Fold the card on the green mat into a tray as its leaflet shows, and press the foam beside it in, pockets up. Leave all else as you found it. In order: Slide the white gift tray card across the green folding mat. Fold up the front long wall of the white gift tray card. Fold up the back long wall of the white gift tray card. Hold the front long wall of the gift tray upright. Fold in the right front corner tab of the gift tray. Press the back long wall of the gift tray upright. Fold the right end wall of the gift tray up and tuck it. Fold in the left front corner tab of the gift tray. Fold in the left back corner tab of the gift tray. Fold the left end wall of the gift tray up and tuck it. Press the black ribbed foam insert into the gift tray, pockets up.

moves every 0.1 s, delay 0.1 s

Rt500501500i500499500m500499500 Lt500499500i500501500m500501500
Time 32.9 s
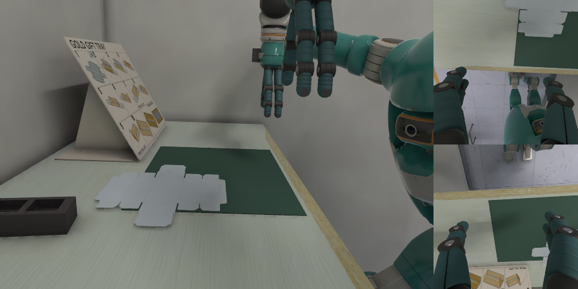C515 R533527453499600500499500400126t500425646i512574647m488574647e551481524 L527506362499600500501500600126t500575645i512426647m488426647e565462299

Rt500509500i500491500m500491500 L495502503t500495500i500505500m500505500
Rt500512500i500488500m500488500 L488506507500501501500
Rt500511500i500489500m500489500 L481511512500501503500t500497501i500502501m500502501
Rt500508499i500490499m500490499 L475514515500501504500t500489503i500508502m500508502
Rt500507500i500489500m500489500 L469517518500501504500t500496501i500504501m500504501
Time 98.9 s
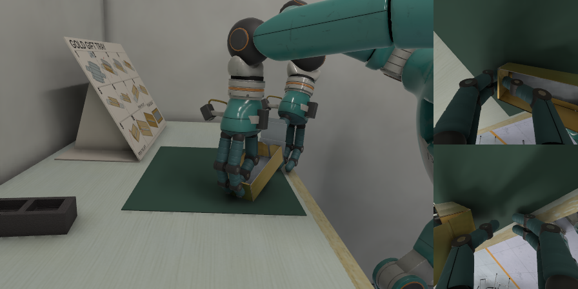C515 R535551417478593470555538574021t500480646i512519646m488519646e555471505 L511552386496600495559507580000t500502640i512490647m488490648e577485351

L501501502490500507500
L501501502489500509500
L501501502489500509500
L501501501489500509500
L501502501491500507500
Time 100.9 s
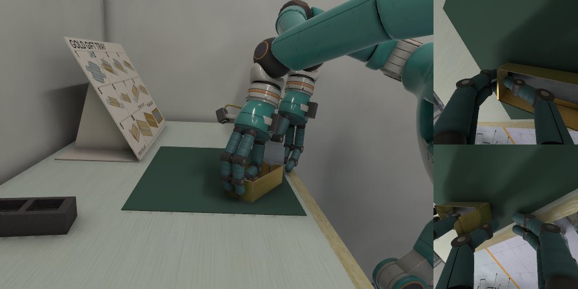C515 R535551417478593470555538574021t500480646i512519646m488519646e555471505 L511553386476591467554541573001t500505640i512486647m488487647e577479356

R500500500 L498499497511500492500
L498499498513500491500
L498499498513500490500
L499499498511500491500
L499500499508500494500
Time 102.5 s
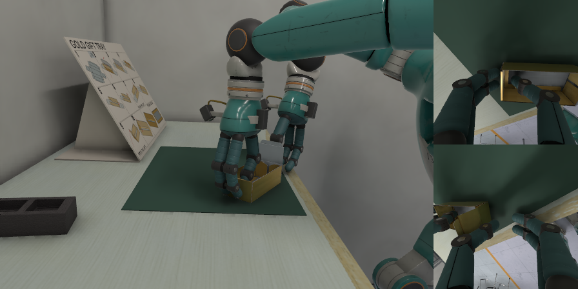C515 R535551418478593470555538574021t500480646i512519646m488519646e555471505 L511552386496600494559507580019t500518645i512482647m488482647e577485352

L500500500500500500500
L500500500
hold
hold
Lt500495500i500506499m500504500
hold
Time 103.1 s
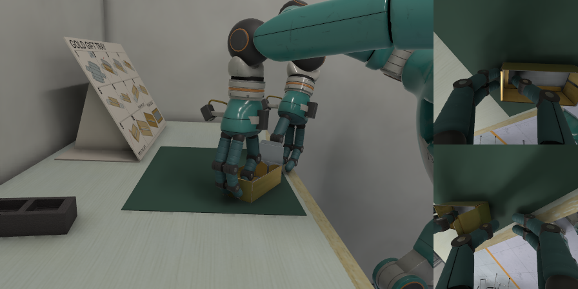C515 R535551418478593470555538574021t500480646i512519646m488519646e555471505 L511552386496600494559507580019t500518645i512483647m488482646e577485351

Lt500495500i500506500m500504500
Lt500495500i500505500m500505500
Lt500495500i500505500
Lt500495500i500505500m500505500
Lt500495500i500505500m500505500
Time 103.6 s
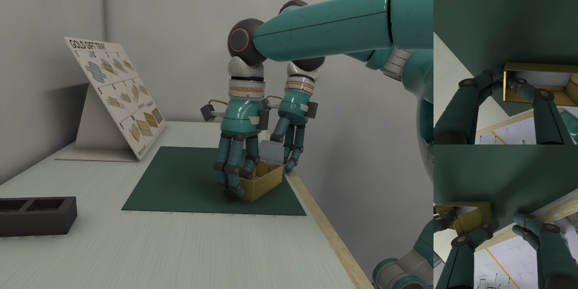C515 R535551418478593470555538574021t500480646i512519646m488519646e555471505 L511552386496600494559507580004t500511646i512491647m488489646e577485351

Lt500499500i500501500m500505500
Lt500501500m500502500
Lt500491496i500507497m500506497
Lt500482491i500514494m500511494
Lt500476486i500519490m500516491
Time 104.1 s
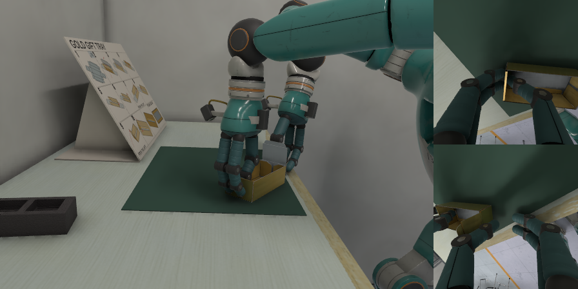C515 R535551418478593470555538574021t500480646i512519646m488519646e555471505 L511552386496600494559507580000t500508645i512493647m488492646e577485351

Lt500478487i500518491
Li500518491
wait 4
R501496499500501500500
R501493498500502500500
R501491497499502501500
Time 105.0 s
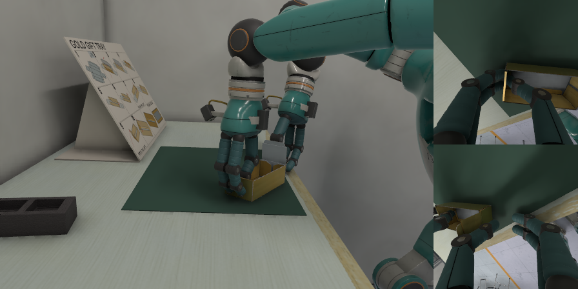C515 R536550417477593470556538574021t500480646i512519646m488519646e555471505 L511552386496600494559507580000t500507645i512493646m488493646e577485351

R501489497
R499489496499500502500
R496490494498500502500
R494494492498500502500
R493498491498500503500
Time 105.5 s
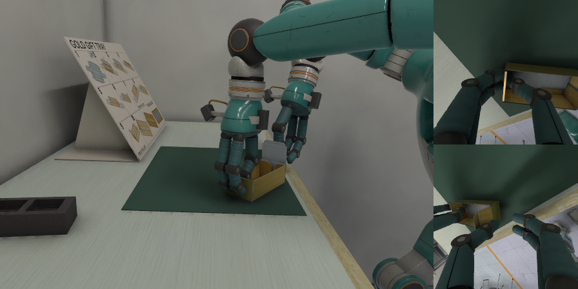C515 R535545415475591468556541572021t500480646i512519646m488519646e556469504 L511552386496600494559507580000t500507645i512493646m488493646e577485351

R492501490498500503500
R492502490499500503500
R493504492499500503500
R494505493499500503500
R495505494499500502500
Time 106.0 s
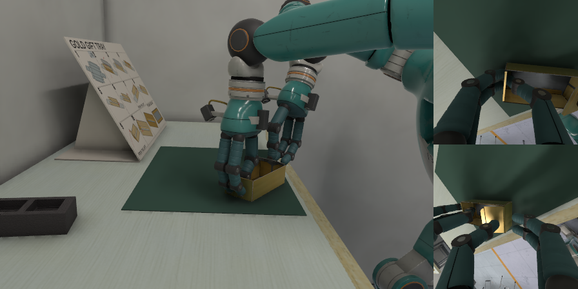C515 R531545410470589466554546571021t500481646i512519646m488519646e555470501 L511552386496600494559507580000t500507645i512493646m488493646e577485351

R496504495
R498503497500500501500
hold
hold
hold
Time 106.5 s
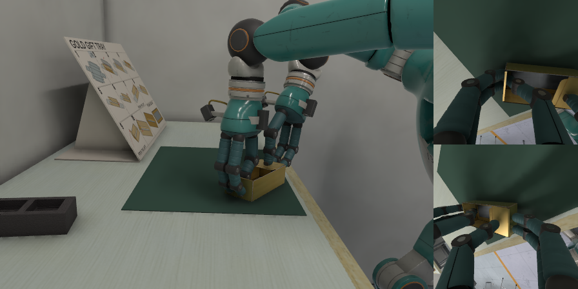C515 R529547408468588465552547571021t500481646i512519646m488519646e554472498 L511552386496600494559507580000t500507645i512493646m488493646e577485351

R497502501505500493500t500506500i500496501m500496501
R495504500511500486500
R497505499513500485500t500506500i500496500m500495500e497501473
R500506499512500488500t500506500m500494500
R501505500511500491500t500506500i500500499m500499500
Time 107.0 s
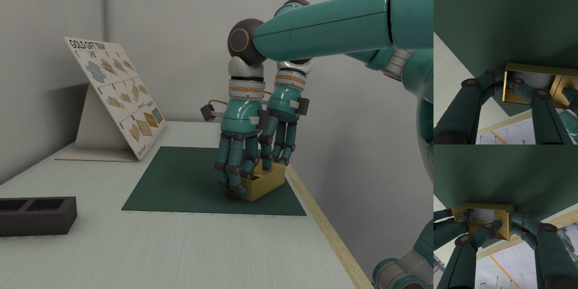C515 R529549408482596477558529576013t500486646i512516647m488516647e553472491 L511552386496600494559507580000t500507645i512493646m488493646e577485351

R501505501510500493500t500506500
R500504501508500494500t500504498i500496499m500496498
R500503501506501495500t500511494i500489497m500489496
R500501500t500519488i500482493m500481492
R500501499t500520488i500483493m500483492
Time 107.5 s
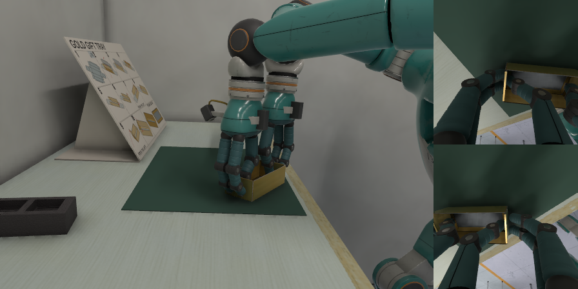C515 R529551409495600494561508579001t500493645i512512646m488511646e553475481 L511552386496600494559507580000t500507645i512493646m488493646e577485351

Ri500487494m500485493
R499500500t500518490
hold
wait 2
R500500500501500501500t500509495i500494497m500492497 Lt500479488i500519490m500515493
Rt500500499i500499500m500499500
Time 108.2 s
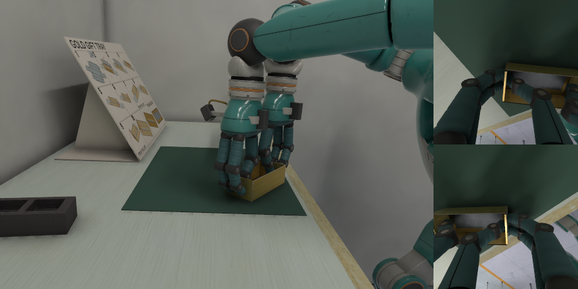C515 R529551409496600495561507579000t500494644i512509645m488508645e553475481 L511552386496600494559507580000t500507645i512493646m488493646e577485351

Rt500498500i500502500m500501500
R500498500499500499500t500498500i500503500m500503500
R499491500t500497500i500504500m500504500
R499483500t500491500i500507500m500508500
R500475500t500490501i500506501
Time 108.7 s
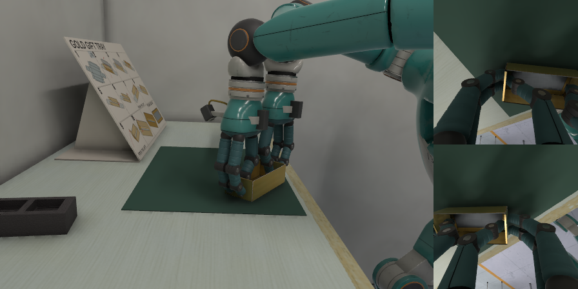C515 R529549409496600495561507579003t500491644i512512645m488511645e553475481 L511552386496600494559507580000t500507645i512494646m488492646e577485351

R501470500m500505501e506483502
R501466501500502500500i500503501
R501464502499505500500t500498501m500501501 L501499500500499500500
R501472506497510500500 L505497500501494499500
R500482510495513501500i500501501 L509493500502487498500
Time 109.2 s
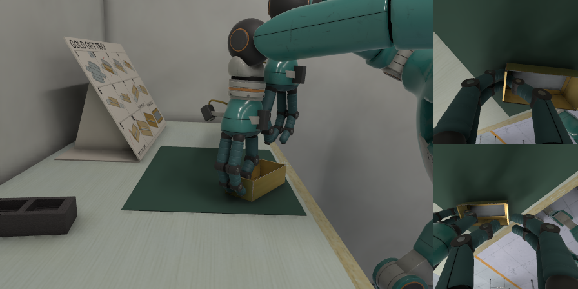C515 R529533409495600494564508576019t500481645i512518646m488518646e555467483 L511552386496600494559507581000t500507645i512494646m488492646e577485351

R499490513494512500500e504492523 L514492500503481498500
R497494515493508499500e503496525 L518493501503477498500
R495497515493504497500 L522496503502472499500e509487485
R494499515493501496500 L525499505500469500500e509485487
R493500514494499495500 L527500507500468500500
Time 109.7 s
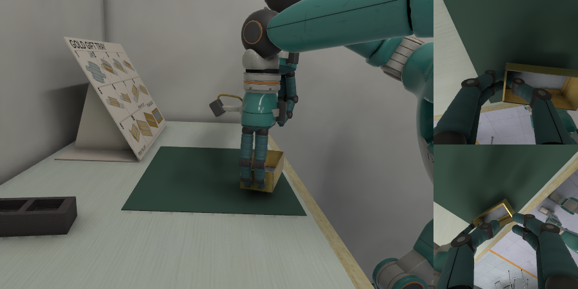C515 R528527416495598483577514563021t500481645i512519647m488518647e557464495 L519549387499600498525502597000t500507645i512494646m488492646e580481345

R493500511494498493500 L528500509500468499500
R493501507495497492500 L527500510500468499500
R493502505497496492500 L525499511500469500500
R495502502498496492500 L523499512500471500500
R497502500499496493500 L521500512500474500500
